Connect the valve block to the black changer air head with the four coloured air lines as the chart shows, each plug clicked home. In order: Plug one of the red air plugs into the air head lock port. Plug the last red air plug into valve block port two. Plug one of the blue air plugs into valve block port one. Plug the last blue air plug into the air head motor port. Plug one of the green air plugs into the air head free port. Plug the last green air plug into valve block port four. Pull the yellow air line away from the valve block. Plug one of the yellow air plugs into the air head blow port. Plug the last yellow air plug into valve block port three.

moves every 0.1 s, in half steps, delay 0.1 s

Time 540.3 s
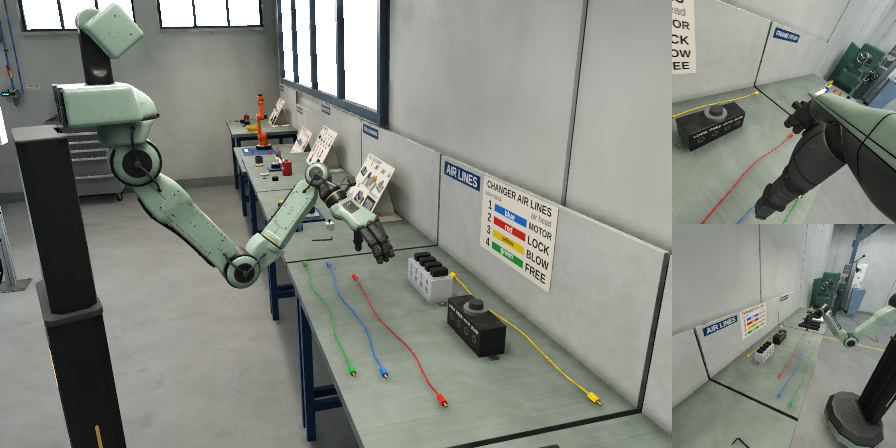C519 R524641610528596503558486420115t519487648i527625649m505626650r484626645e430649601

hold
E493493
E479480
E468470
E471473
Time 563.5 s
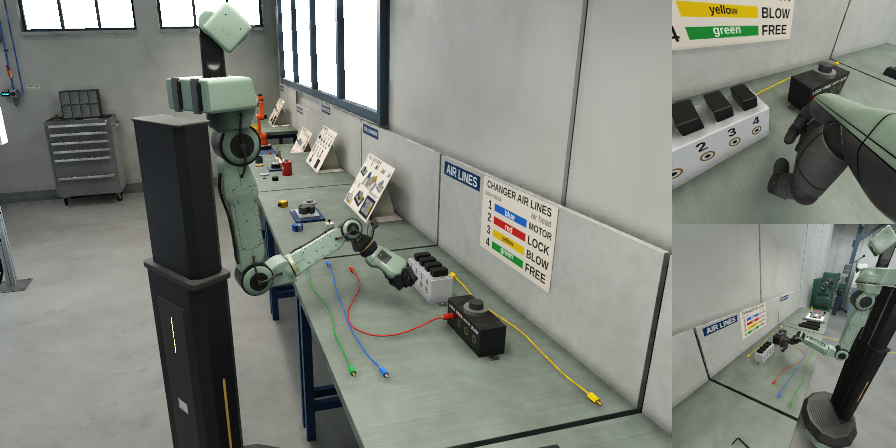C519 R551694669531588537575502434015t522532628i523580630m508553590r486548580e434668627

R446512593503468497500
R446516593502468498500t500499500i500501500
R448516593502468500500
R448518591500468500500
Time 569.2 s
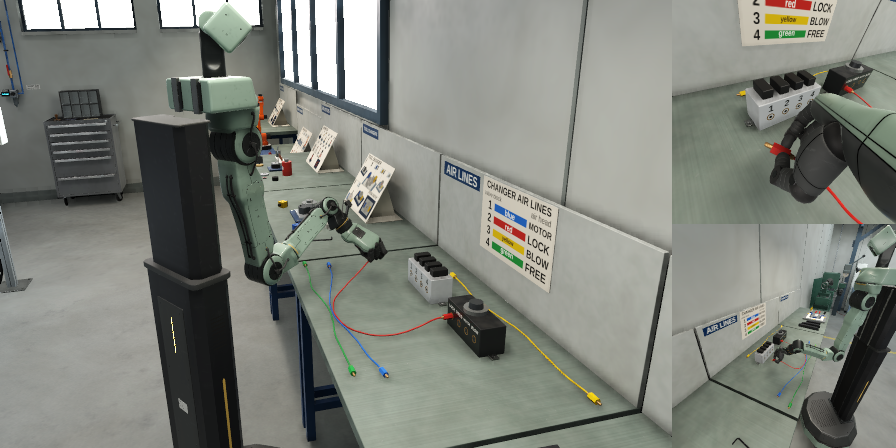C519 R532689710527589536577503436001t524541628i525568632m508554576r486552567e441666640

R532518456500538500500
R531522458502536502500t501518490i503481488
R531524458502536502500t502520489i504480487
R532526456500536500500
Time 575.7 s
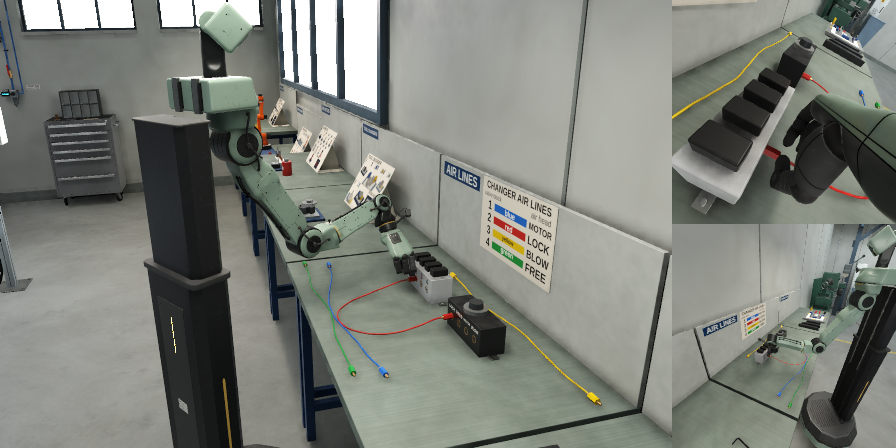C519 R559695694520597511528506404007t522538629i524575630m508553587r486549577e472652660

R410472538503470484500t500498500i500502500m500500502
R405480541504468482500t500498500i500502500m500499502r500500501
R407480544506468483500
R409482544507466485500t500497500i499503500
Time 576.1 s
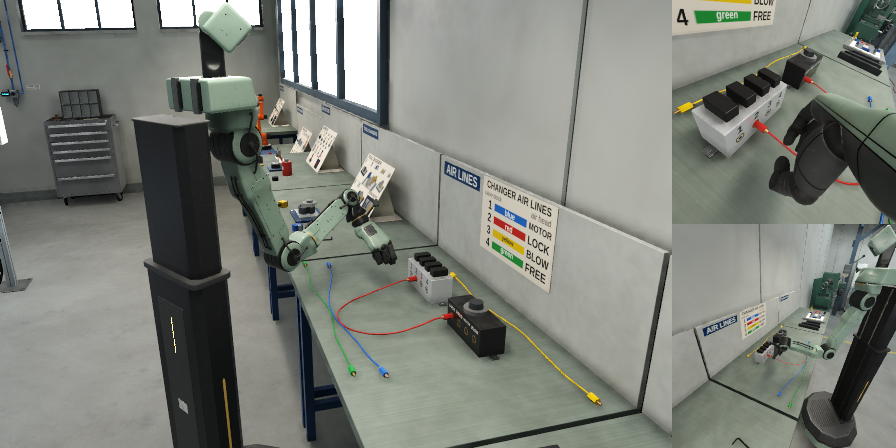C519 R540688702529594520549504413011t522535629i524577631m508553589r486548580e455660654

R409488544507466487500t500498500i500501500
R412496547507464487500t500497500i499503500
R418504550506464489500t500499500i500501500
R423514553506464493500t500498500i500502500
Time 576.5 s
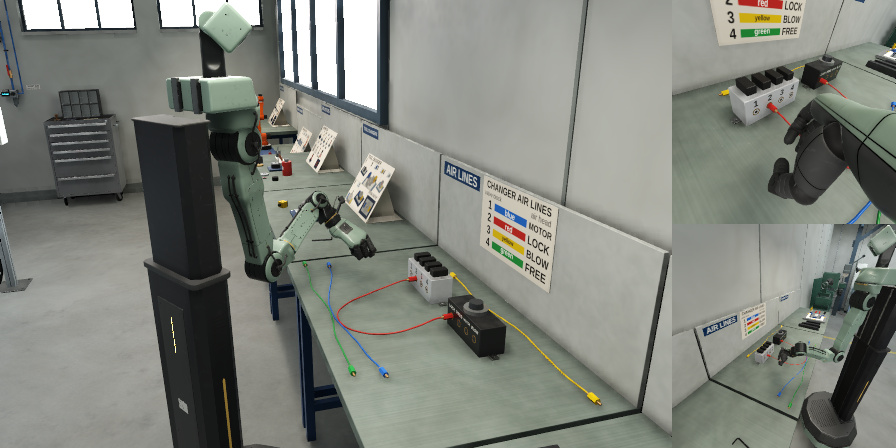C519 R520686712531589532570501429015t522533629i523580631m508552589r486548580e441665643

R429522554503462497500
R437532558500462498500
R440540559498462498500
R444546560498462500500
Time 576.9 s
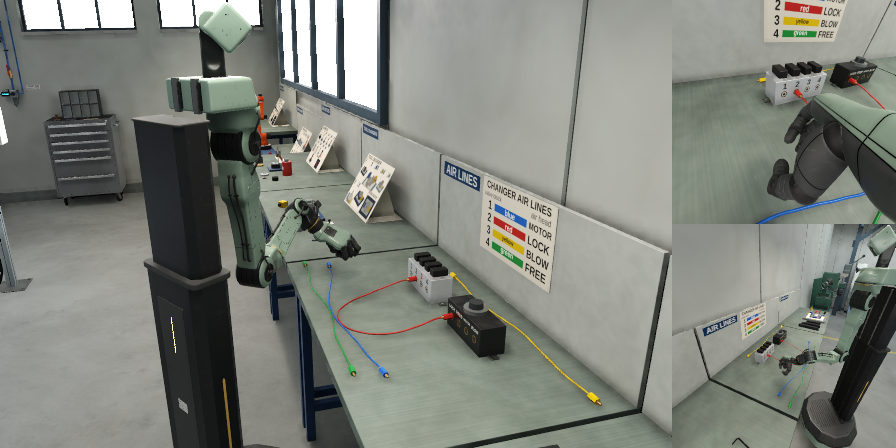C519 R504691725524588540587499450017t522531629i523581631m508552589r486548580e435667636

R448548561498462502500
R453548556496464499500
R457544550496468499500
R467534538498474500500
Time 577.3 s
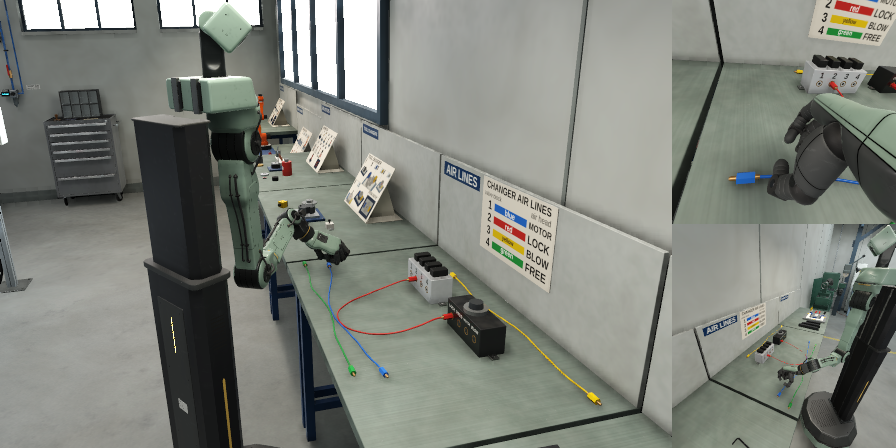C519 R494700736515589542596497473017t522531629i523581631m508552589r486548580e433667634

R478522526500482500500
R489512512
hold
hold
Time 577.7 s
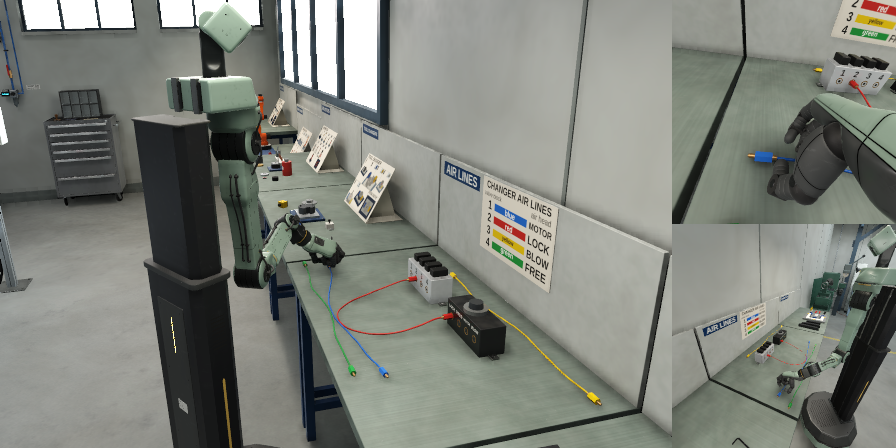C519 R488706742510590543599496486017t522531629i523581631m508552589r486548580e433667634

R500500500
R500502502
R501508513500498500500
R505514524
R507526526500498500500
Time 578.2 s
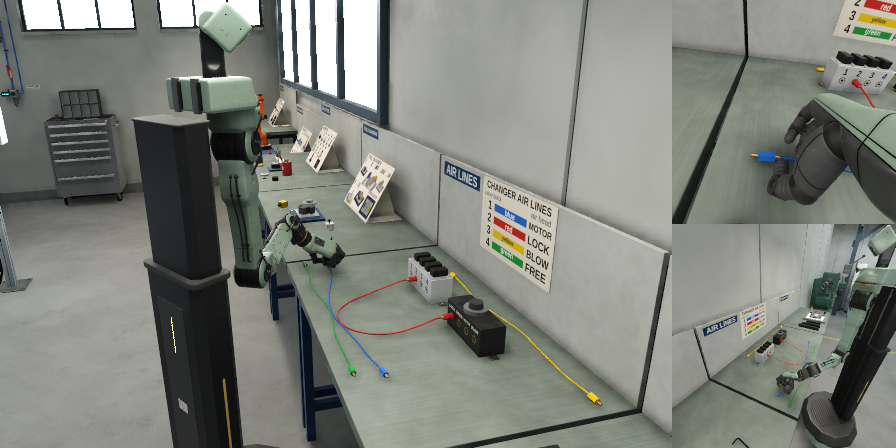C519 R489707744509590543599496487017t522531629i523581631m508552589r486548580e433667635

R505534524500498500500
R503532515
R501522506
R500512502
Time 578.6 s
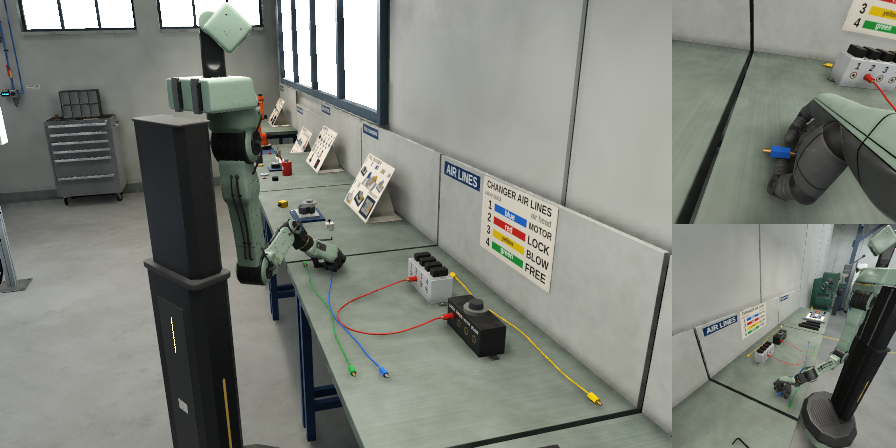C519 R490713748509590543599496488016t522531628i523581631m508552589r486548580e434667639

hold
hold
Rt499502501i500496500
Rt499504501i500495500
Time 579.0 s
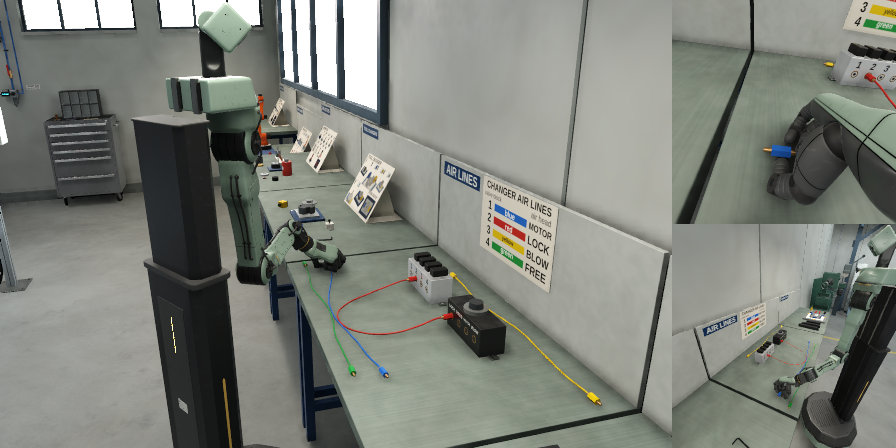C519 R489714748508590544599497488016t523532627i523581631m508552589r486548580e434666640

Ri500495500
Ri500495500
Rt499502501i501495500
Rt499502501i501495500
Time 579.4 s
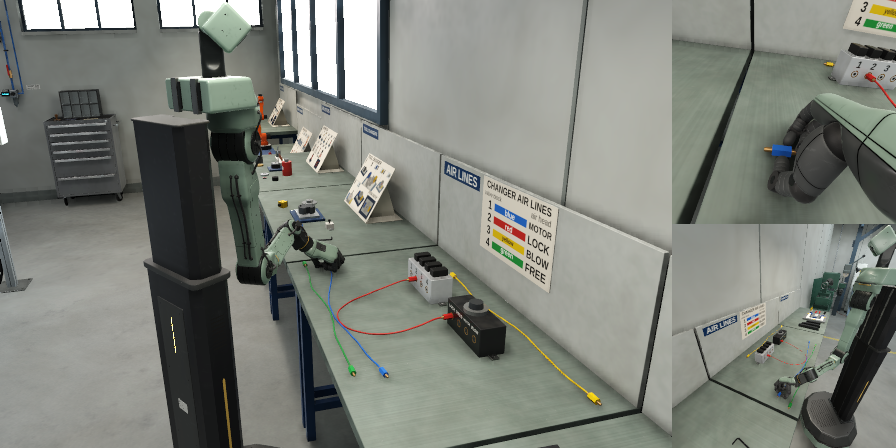C519 R489714748508590544599497488009t523535628i524575631m508552589r486548580e434666640

Rt499502501i501495500
Rt499503501i501495500
Rt499499501i500499500
Rt500506498i501493496m500500499r500500498
Rt500514494i502487492m500500496r500500496
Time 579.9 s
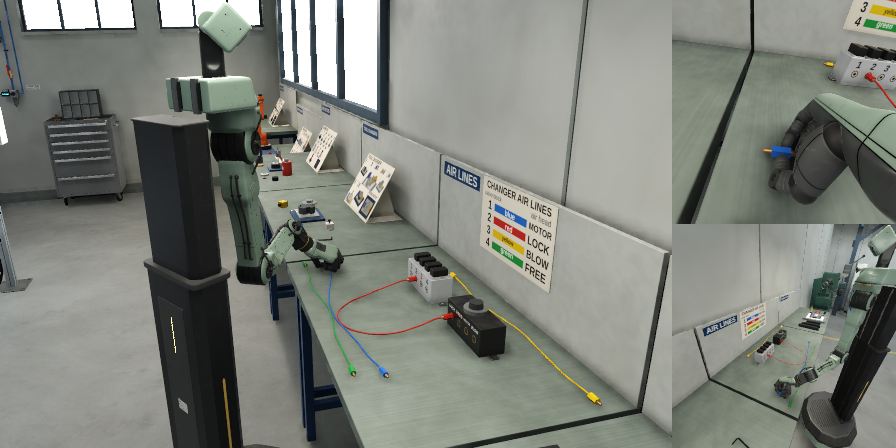C519 R489714748508590544599497488005t523537628i525570631m508552589r486548580e434666640

Rt501519491i503482489
Rm500500496r500500496
Rt501520491i503482490m500500496r500500497
Ri501484491m500500496r500500497
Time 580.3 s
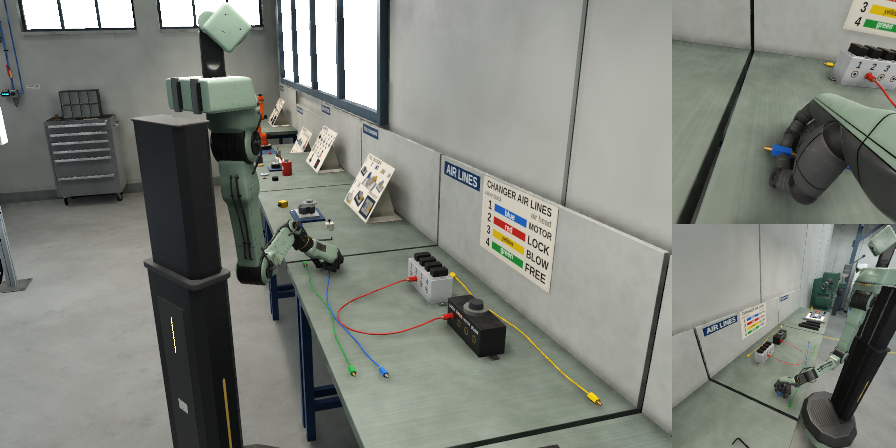C519 R489714748508590544599497488003t524538627i527568629m508552585r486548576e434666640

Rm500500496r500501497
R500508498m500500496r500501497
R500498498
R500482498m500500497r500501497
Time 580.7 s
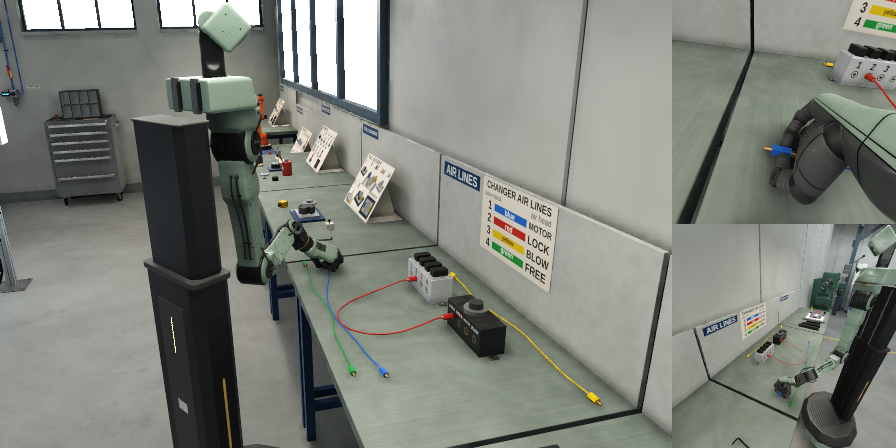C519 R489714748508590543599497488002t524539628i527568629m508552581r486549572e434666640

R506462491500504500500
R515444479498514502500t502515492i501486493m500501497r500501497
R524440464498522502500t501511494i500490495r500501498
R532444454496530501500t502513493i500488494m500502498r500501498
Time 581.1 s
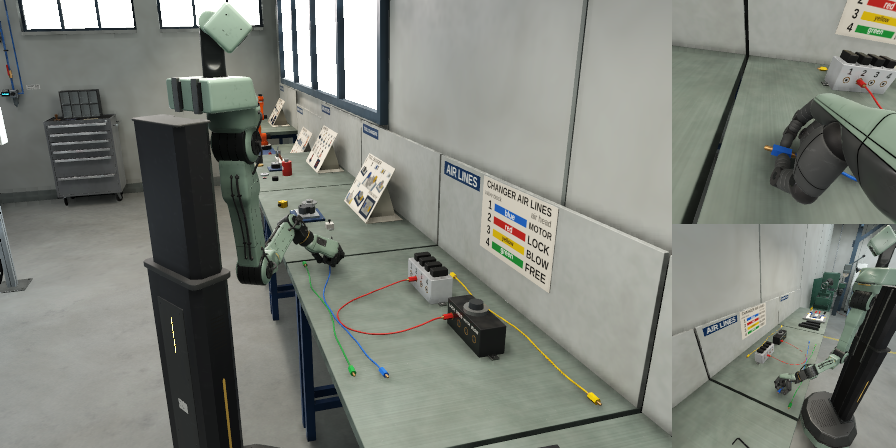C519 R491706746510590542598497483002t523539628i527568630m508553577r486550569e434667640

R536450448496534501500t502516492i499487492r500501499
R537452449495534503500t502517491i501485491m500501500r500501500
R540454447495536503500t502519489i501483489
R544458448493536503500t503519489
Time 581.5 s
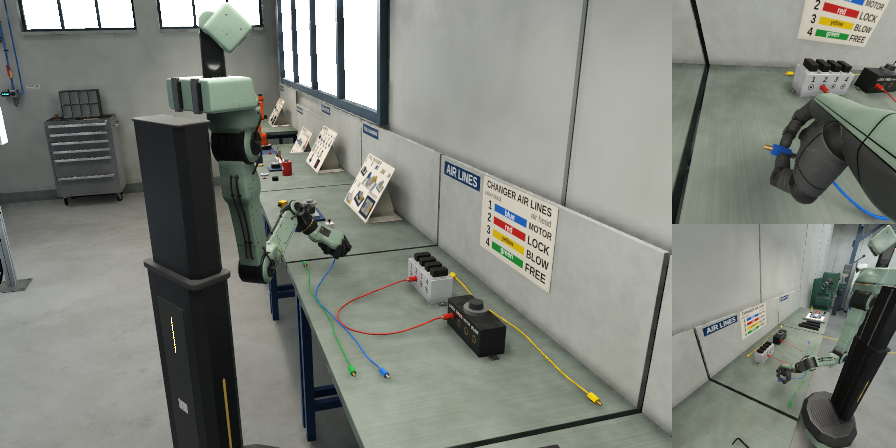C519 R499695735518591537592498460002t523540628i527568631m508555575r486552567e436666642

R547468451493536503500t503521489i501481489
R555476452495536503500
R561484452495536503500
R567492453495536503500
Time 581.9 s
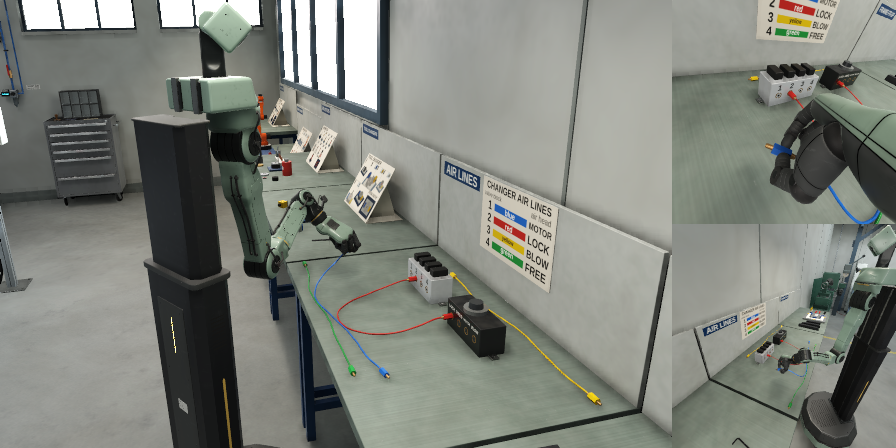C519 R510687724525593528578499437002t523541628i525568631m508555575r486552567e440665648

R573502456495536503500
R579510457497534503500
R582516458497534503500
R586520459497536503500
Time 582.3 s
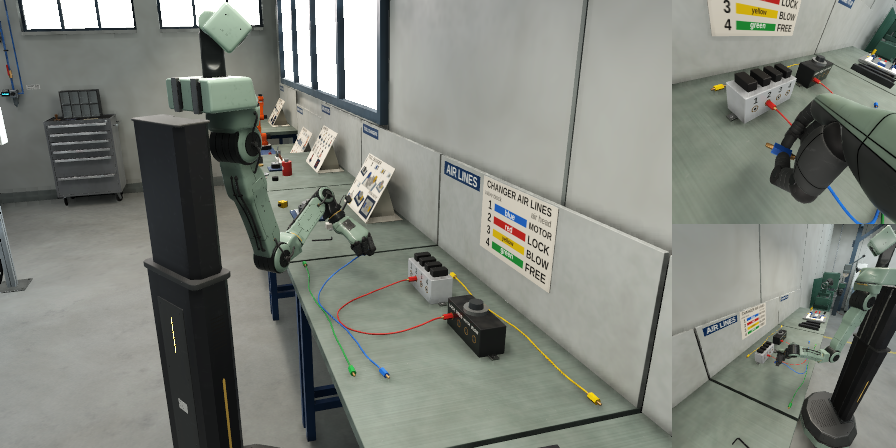C519 R526688714528594519559499419001t524541628i524568632m508555575r486552567e448662654

R586522461497534505500
R584524463497532505500
R574534471496526509500
R557546483495518515500
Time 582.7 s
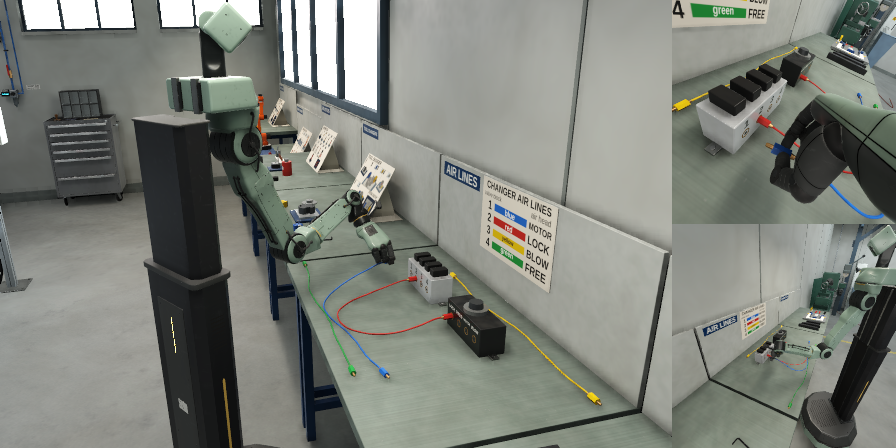C519 R545693705528596510536499407001t524541628i524568632m508555575r486552567e461656662

R538548494497508516500
R520538500497502514500
R507524504498500510500
R503508503
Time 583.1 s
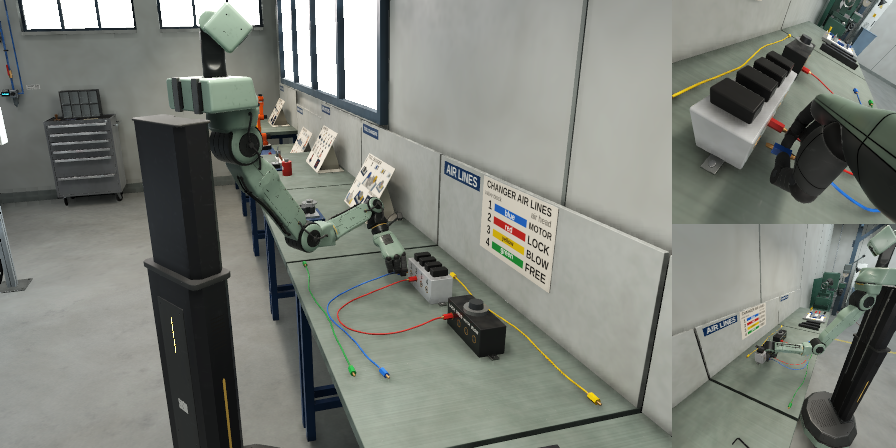C519 R554703703517598504528499404001t524541628i524568632m508555575r486552567e472649667

Rt502518491i504481489
Rt502514493i503485491m500500499r500500499
Rt501509496i502489494
R502500500i502490495
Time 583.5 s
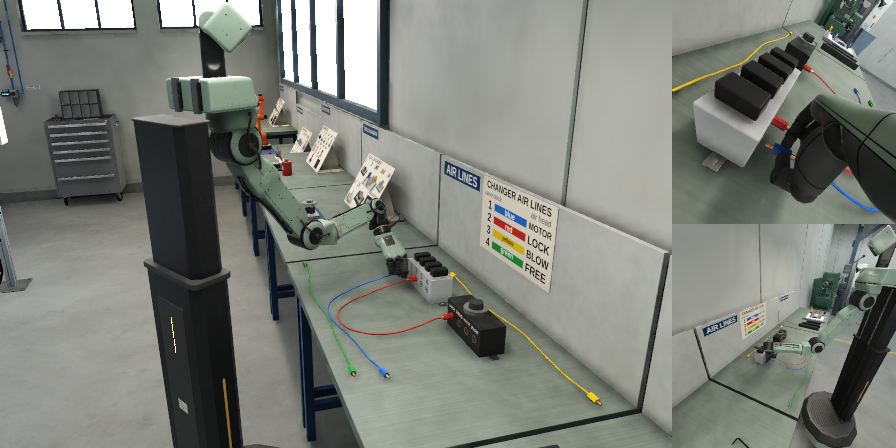C519 R555704703515599504528499404001t524541628i524568632m508555575r486552567e473648668

R508498500m500500501
R512498501r500500501
R512498502
R512500502
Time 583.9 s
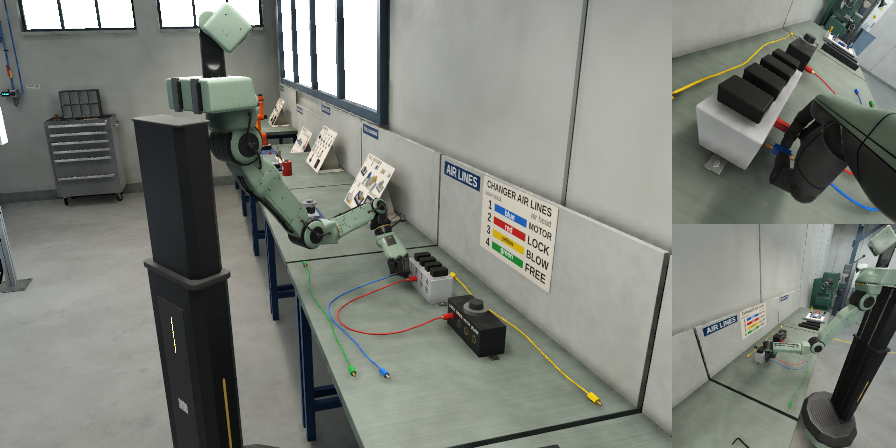C519 R556704703515599504528499404002t524540628i525568632m508555575r486552566e474647668

R512500502
R510500502
Rt501511495i501488493
Rt502513493i502486491m500499500
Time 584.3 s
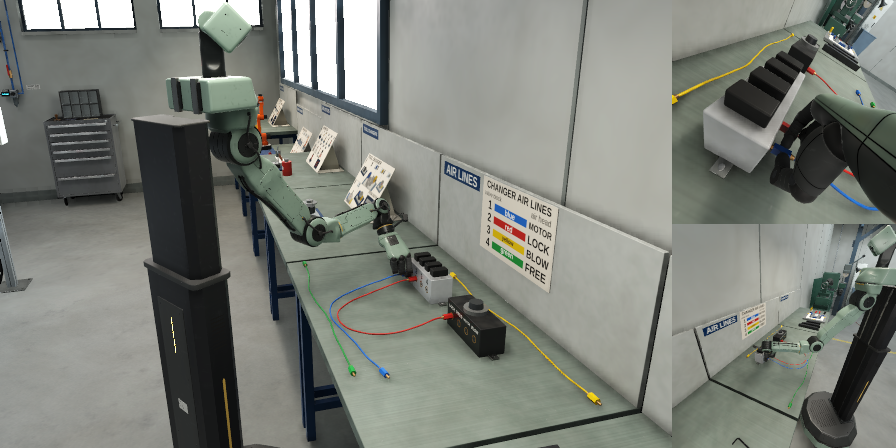C519 R558704703515599504528499404002t523541628i525568632m508555575r486552567e476646669

Rt502516492i503484490
Rt503517491i504483489
R511500504501502496500t503520489i504480487
R526502512503506486500
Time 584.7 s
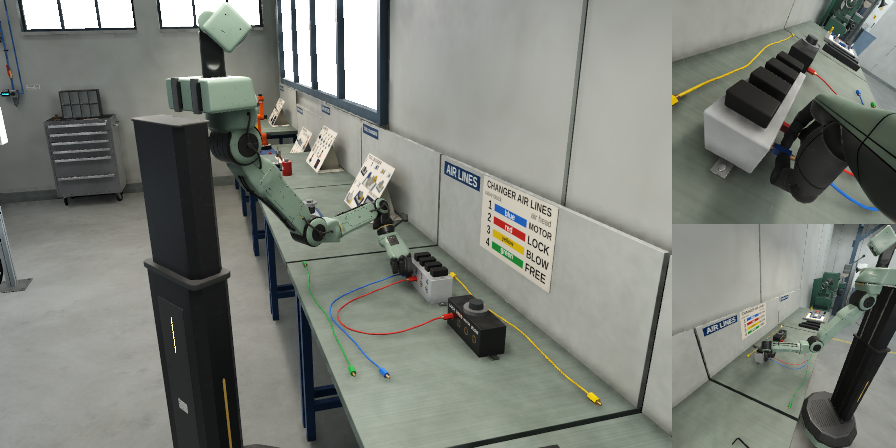C519 R558704703515599504528499404001t523541628i525568632m508554575r486552567e476646669

R530504514503508486500
R526500512
R515500507t504519490i504479486
R505500503
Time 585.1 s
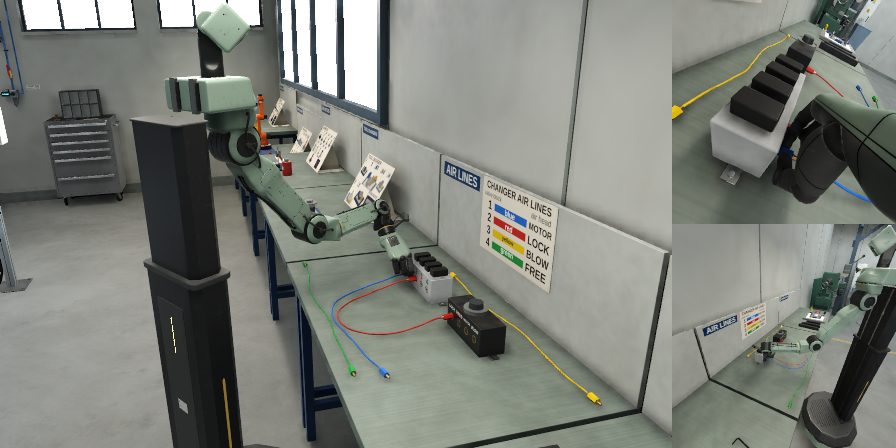C519 R561704704522597504523499403001t521541628i525568632m508554575r486552567e477644671

R500500502500498498500
R498502500
R496502499
hold
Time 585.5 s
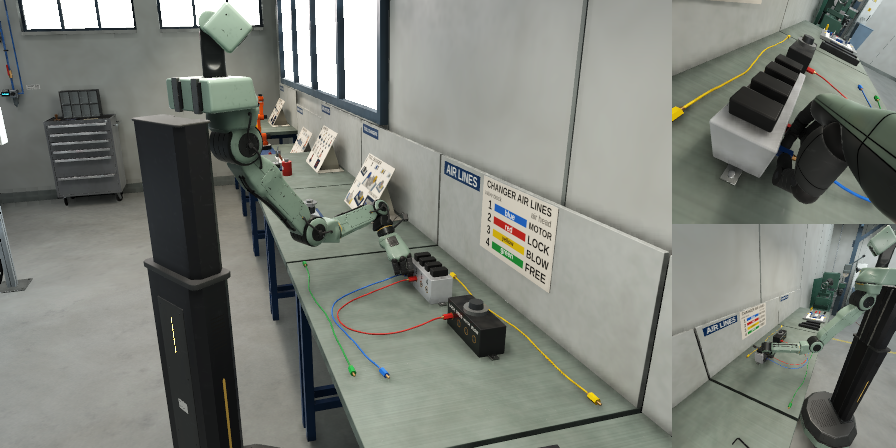C519 R561704704523597505524499403001t521541628i525568632m508554575r486552567e475646670

Rt503517491i504481488
Rt503519490i504480486
hold
Rt501510496i502489494
Rt499500500i499500500
Rt500499500
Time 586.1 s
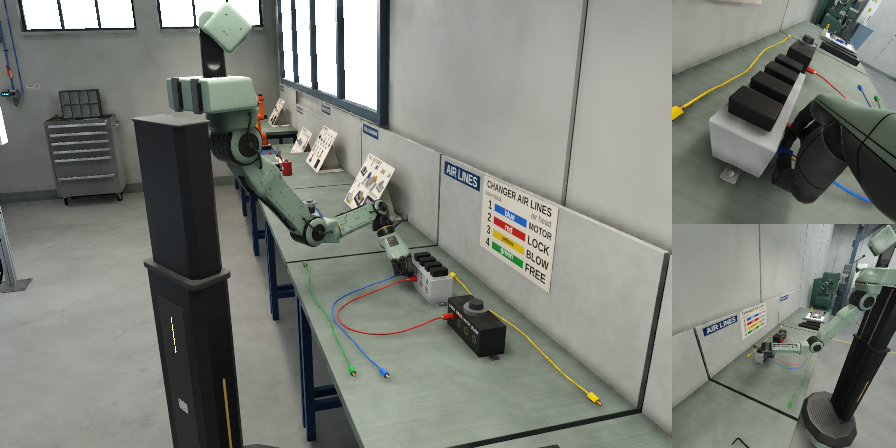C519 R561704704523597505524499403001t522541628i525568632m508554575r486552567e475646670

Rt500499500i500501500
Rt500499500i500501500
Rt500498500i500501500
Rt500495500i500504500
hold
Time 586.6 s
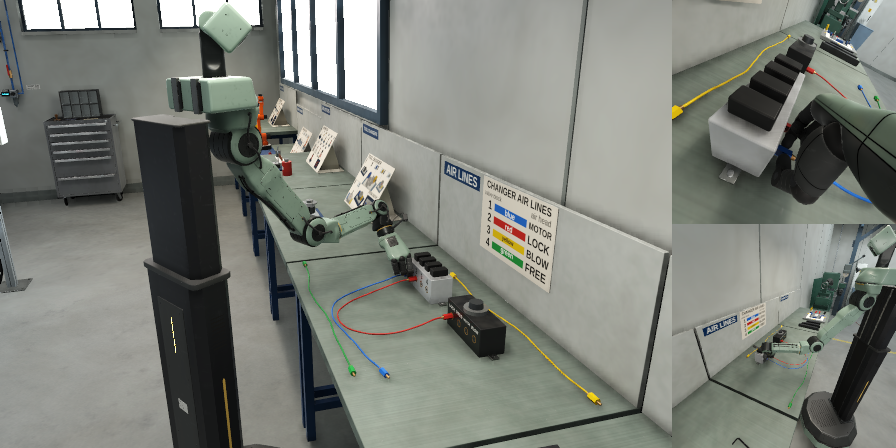C519 R561704704523597505524499403004t521539628i524570632m508554575r486552567e475646670

Rt500498500i500504500
Rt500501500i499504500
R500490498t500503500
R497472497
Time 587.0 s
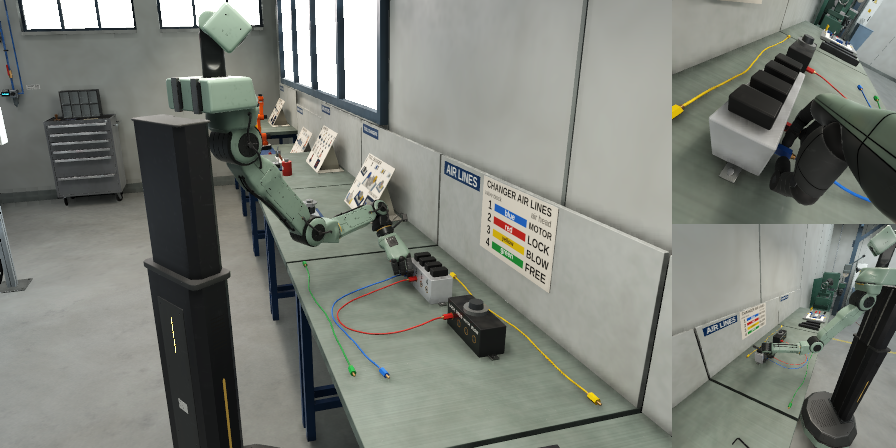C519 R560704705523597505524499403008t521536628i524572631m508554575r486552567e475646670

R494458482504504499500t501501500i500504500m500499506r500498505
R490452459507510495500i500501499m500499507r500497508
R490462430510518492500t501498500i500501499m500501509r500497509
R492482404515524489500m500500507r500499507
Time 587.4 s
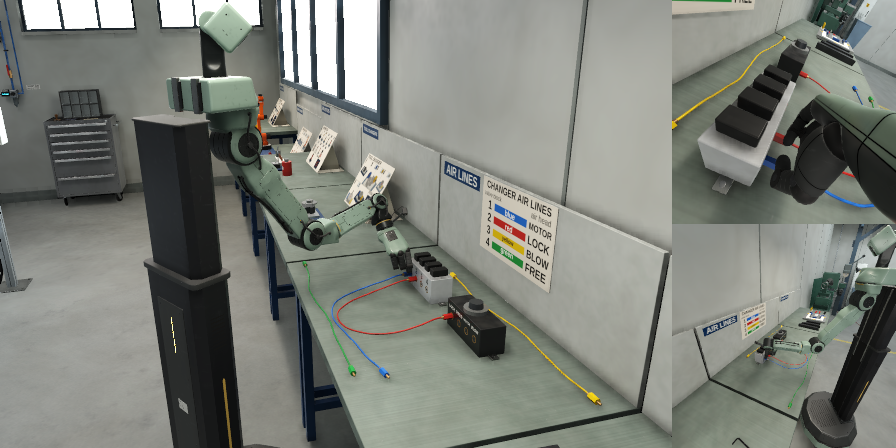C519 R559696700525597507521501402008t522538628i524577631m508553580r486550572e473649666

R492498392515528487500t500497501i500502500m500500506
R493502388514530484500m500499504r500500503
R493502390512530484500t500497500i500502500
R490502394511530486500
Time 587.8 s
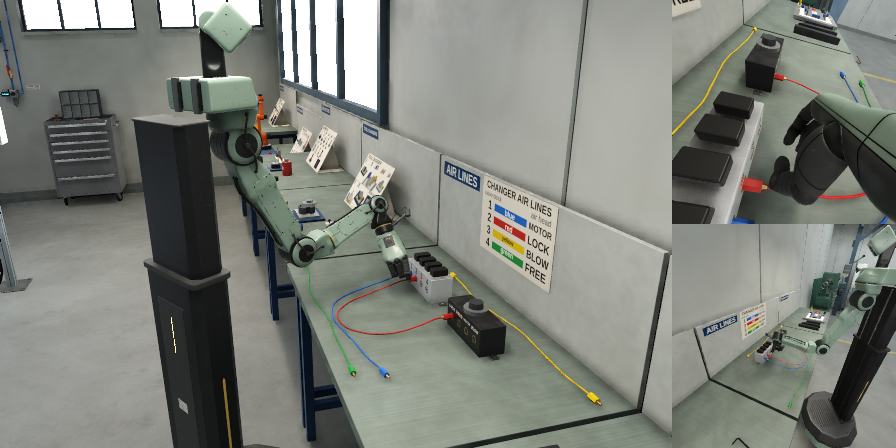C519 R558694678536593512501512401011t522535629i523578631m508553588r486549579e466657652

R488502393509530488500t500497500i499502500m500500501
R484504392504528489500
R481506396502528490500t500498500i500502500
R476508399500528492500
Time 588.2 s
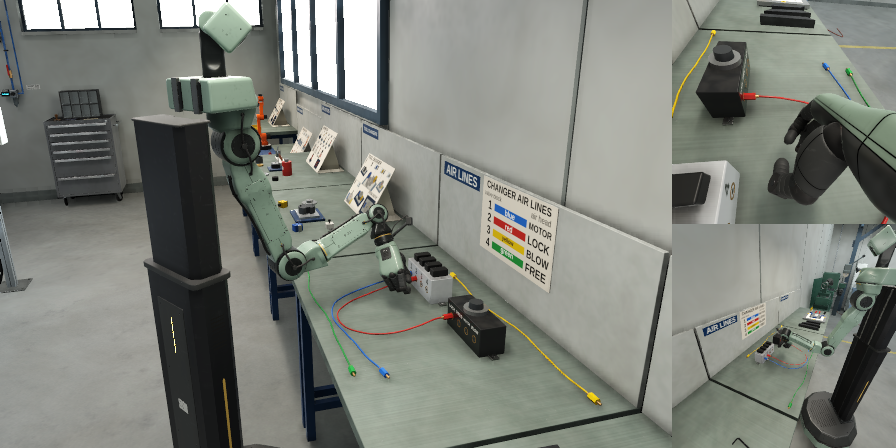C519 R557694654547588510481521404015t522532629i523580631m508552589r486549580e458663640

R473510398495526493500t500499500i500501500
R470510400495526497500
R465512403494526501500
R463514404491524504500
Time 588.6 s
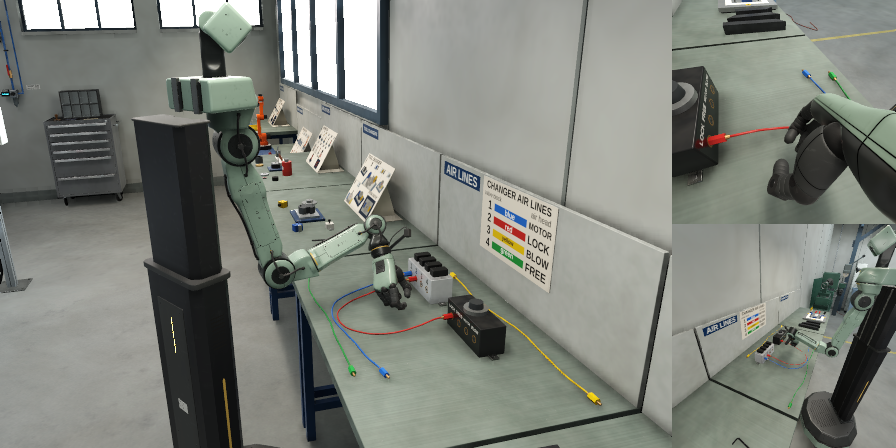C519 R551696630552585499464521409017t522531629i523581631m508553590r486549580e451665632

R461514404491522506500i500501500
R459516405490522508500
R458516407490522510500
R456516409490522510500
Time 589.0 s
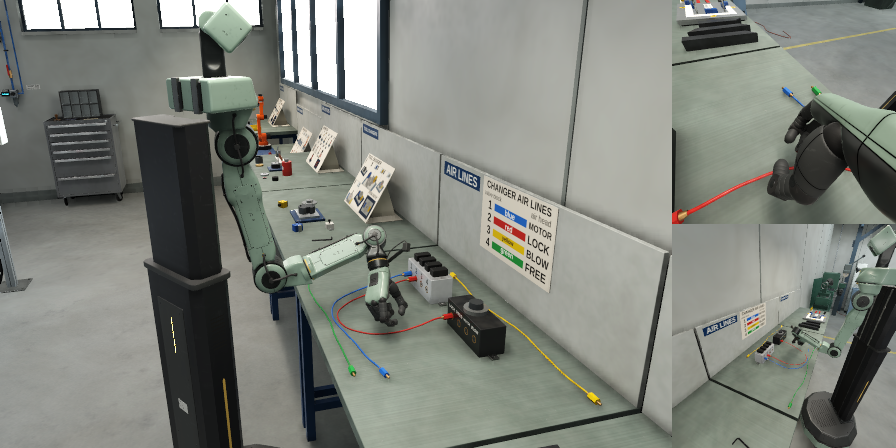C519 R543699608548587486448515416017t522531629i523582631m508553590r486549580e447666628

R456518407492522510500
R456516407491522512500
R459514412491520512500
R463514416492520510500
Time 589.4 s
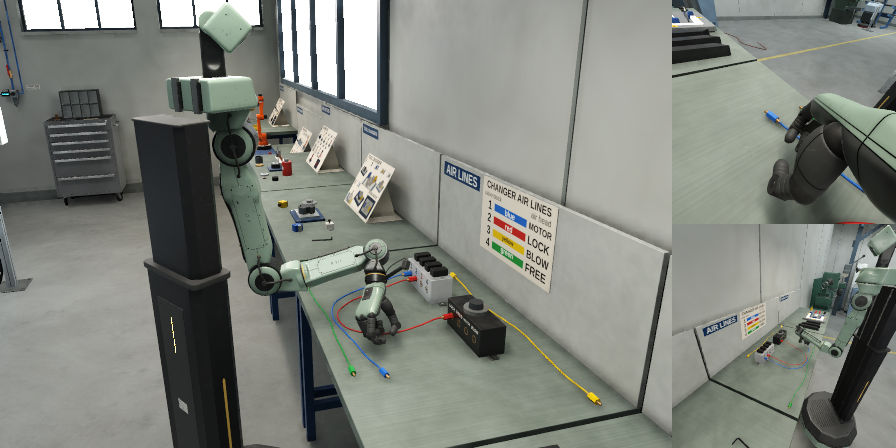C519 R533703587537589473434505425017t522531629i523582631m508553590r486549580e445667625

R469512432494516509500
R477508452494512507500
R488504471497508505500
R496502489
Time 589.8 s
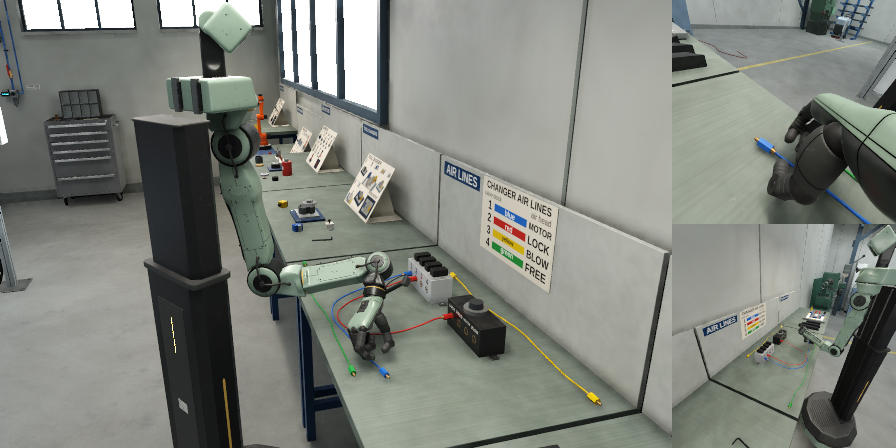C519 R526705571528590466425498434017t522531629i523582631m508553590r486549580e445667623

hold
hold
R506508489
R511516478
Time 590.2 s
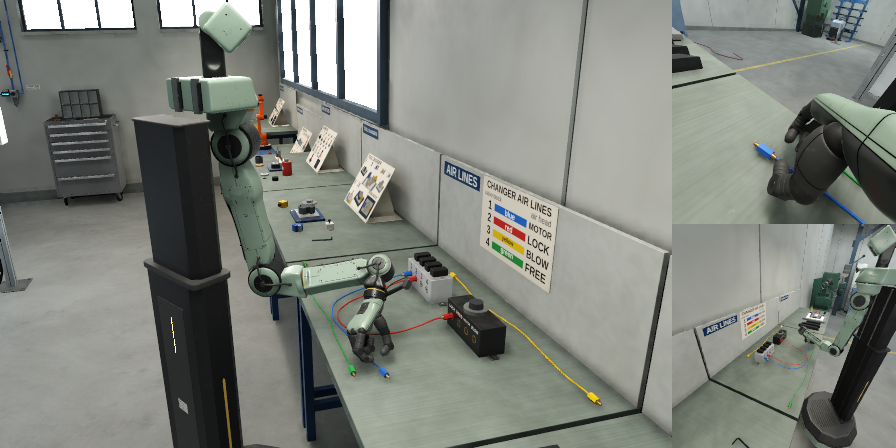C519 R525706569526590465424497435017t522531629i523582631m508553590r486549580e446666623

R513528476498502500500
R513534478498502500500
R507530487
R501524494
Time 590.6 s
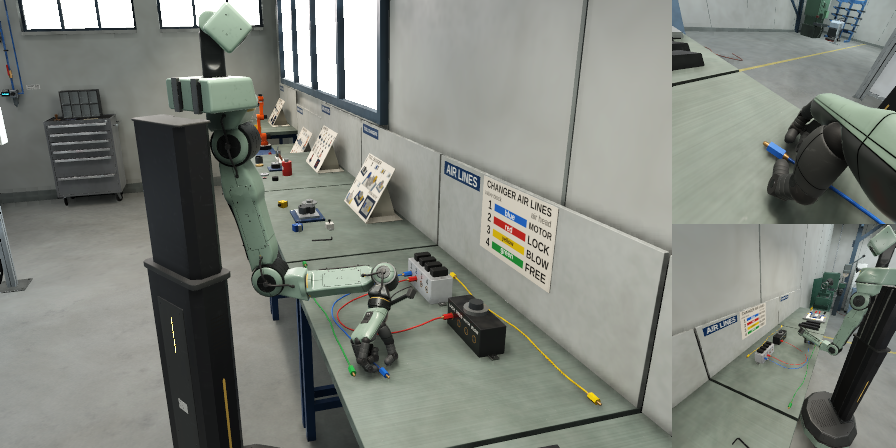C519 R528711564526590464424496436017t522531629i523582631m508553590r486549580e449666622

R500512498
R498508500t500499501
Rt499502501i500496500
Rt499504501i500495500
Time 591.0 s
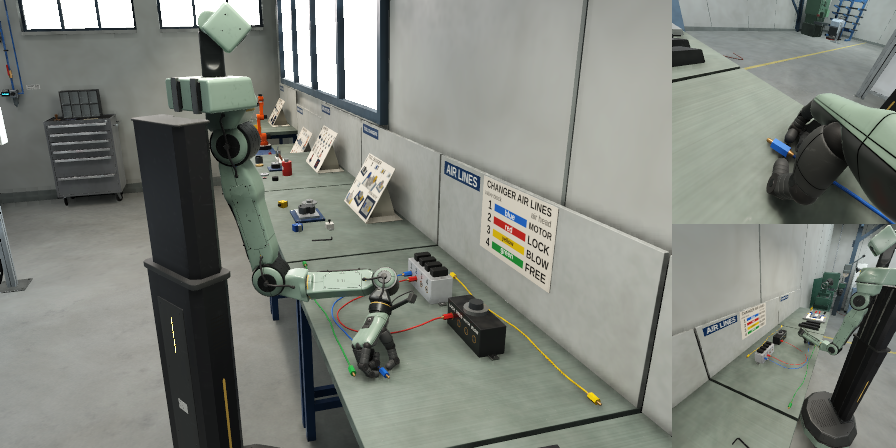C519 R529714564527589464424497435017t523532628i523582631m508553590r486549580e450666622

Ri500495500
Ri501495500
Ri501495500
Rt499502501i501495500
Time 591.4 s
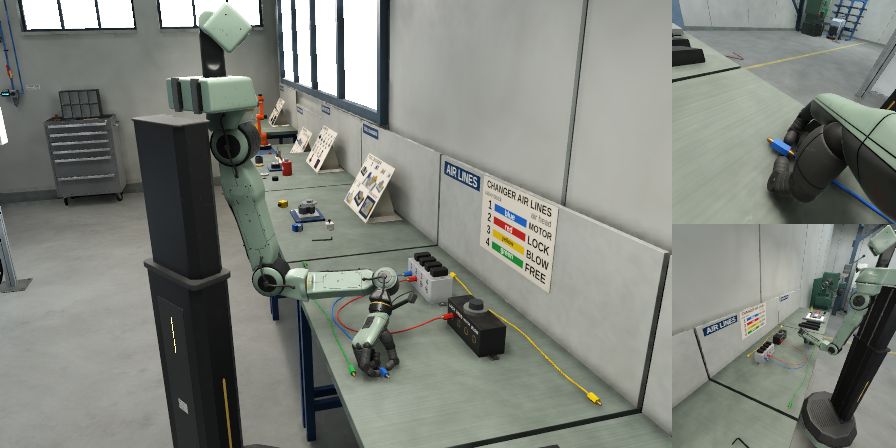C519 R529714564527589464424497435011t523535628i523577631m508553590r486549580e450666622

Rt499502501i501495500
Rt499503501i500495500
Rt498503501i500495500
Rt499502499i500497498
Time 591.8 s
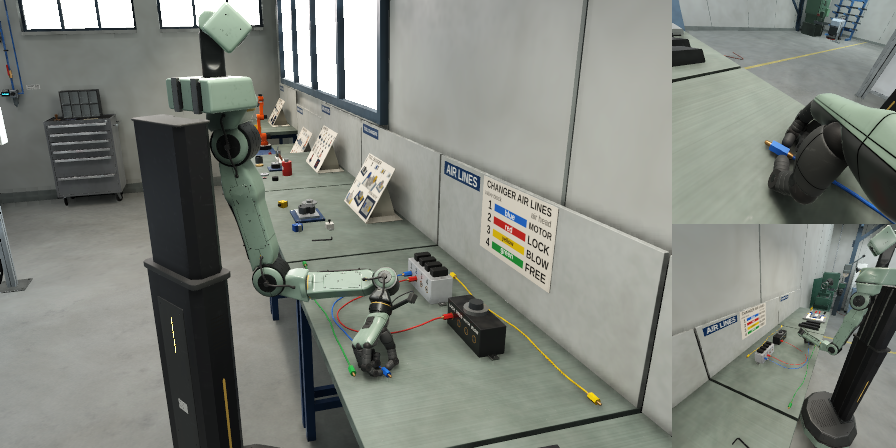C519 R529714564527589464424497435006t524537628i524571631m508553590r486549580e450666622

Rt500510496i502490494m500500497r500500497
Rt501517491i504484489m500499496r500500496
Rt501518492i504483490
Rt501518493m500500496r500500497
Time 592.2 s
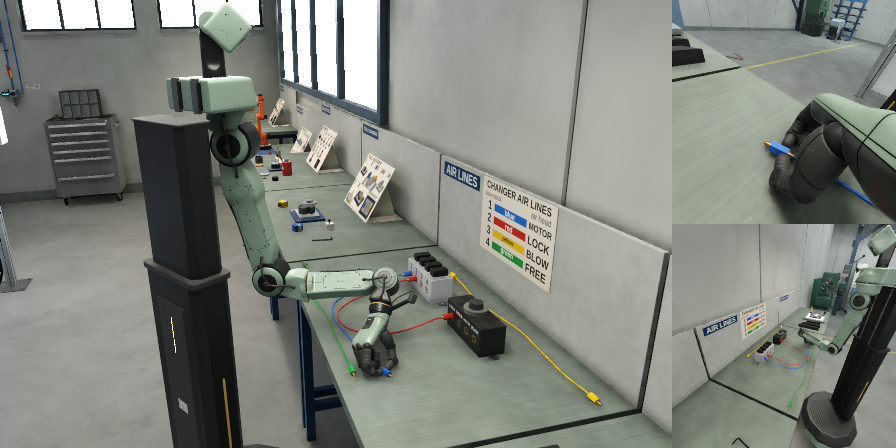C519 R529714564527590464424497435003t524538627i524569630m508552587r486549577e450666622

Rt501515495i503486493m500500496r500500497
Rt500512496i502489495m500500496r500500497
Rt500509497i502492496m500500496r500501497
Rt500508498m500501498
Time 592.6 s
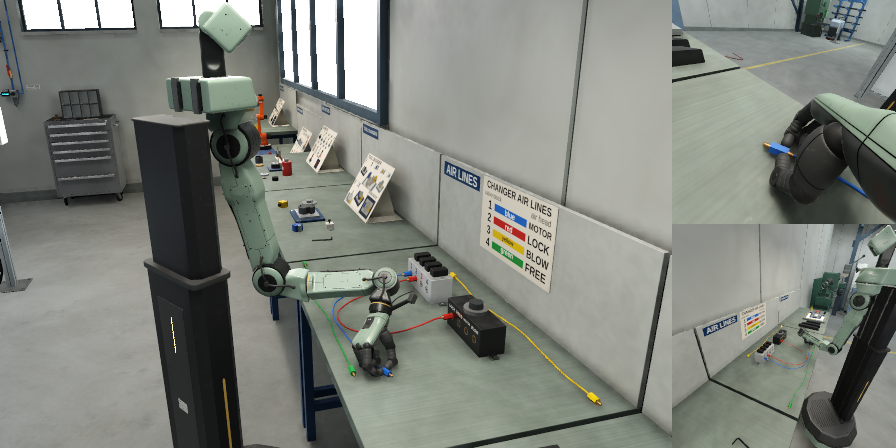C519 R529714564526589464424497435002t523539627i526568630m508552583r486549574e450666622

R498500500t500505499i500495498
R498482502t500502500i499498499m500500502r500500501
R501462504502496500500
R512444511502484500500m500500503r500500503
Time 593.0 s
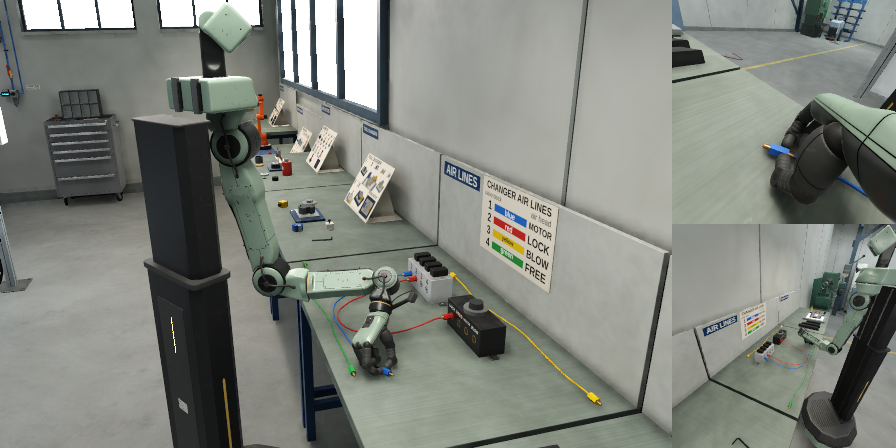C519 R529712564526590464424496436002t522539628i525568630m508553581r486550572e450666622

R519436518504474501500t501505499i501495499r500500502
R524440523504468501500t501505498m499500500r500501500
R527444526503464503500t501506498i501494498r500500498
R529446527505464503500t501507497i501493496m500500498
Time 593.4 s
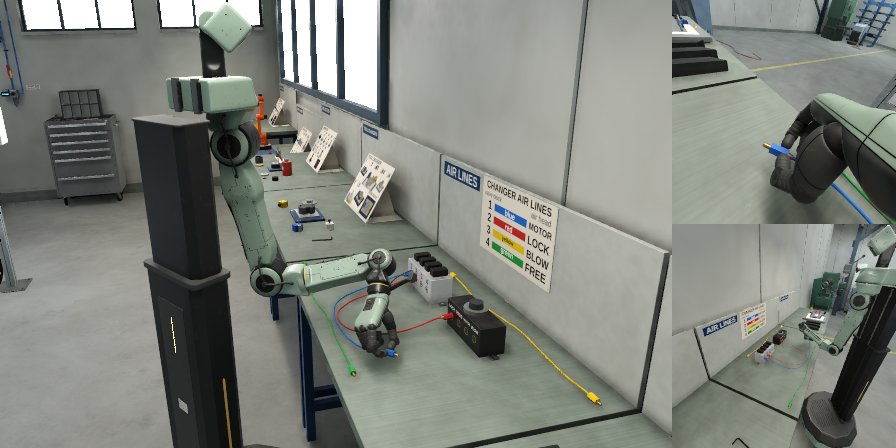C519 R532699568531591472436498423002t523540628i525568631m508553583r486550574e448666622

R531450525505464503500t501508497i501492496
R535458526505464503500t501509497m500501497r500501498
R543468530504464501500i502491496r500501498
R553480532504462501500t501510496i502490495m500500497r500501497
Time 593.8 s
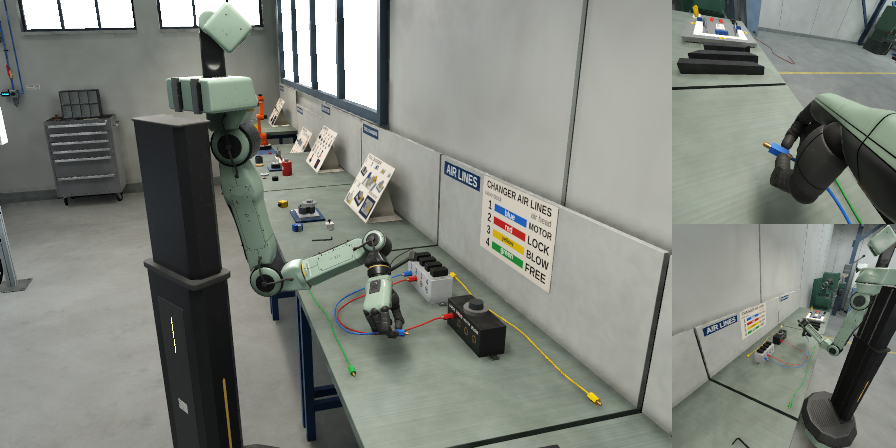C519 R539688575534593485460500408002t523540628i524568631m508553581r486550572e448666623

R560492533505464503500m500500497
R568506535505464505500t501511495i502489494r500501498
R576514537503462505500
R580520539503462503500t501512494i502488493m500500501r500500501
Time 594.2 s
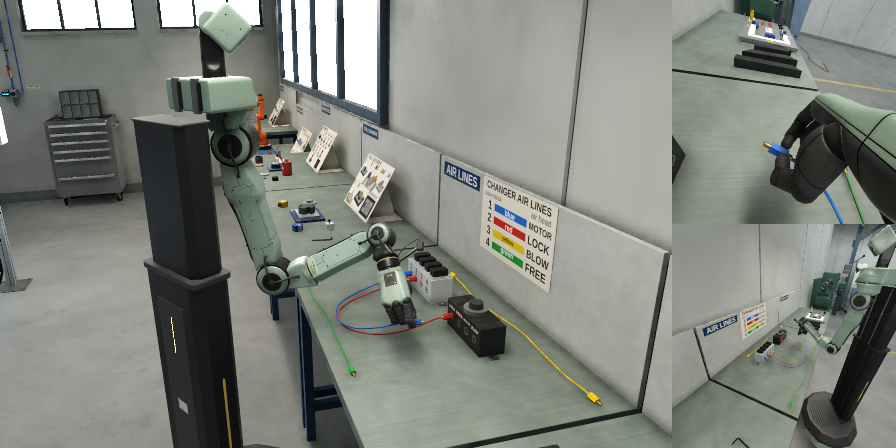C519 R553686583534594498487502401002t523540629i525568632m508553577r486551569e453665623

R582524540503464503500
R582526538503464505500t501513494i502487493m500500502
R576532535503468507500t502514493i503487492
R564546526500476510500i503486492
